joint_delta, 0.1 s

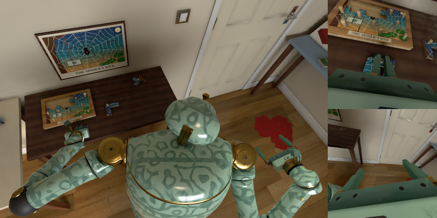R joints -49 6 103 140 -78 90 -95, 179 -445 250, 89 17 -43, 36 -85 40, 110. L joints 108 125 -135 135 17 -40 -98, 337 498 26, 71 23 -67, 31 -95 0, 11. Torso joints 236. Base. Camera -129 121 1035, 51 -9 -85, -1 -100 9

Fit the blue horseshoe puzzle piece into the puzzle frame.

L473500538514524496496490 B500500500
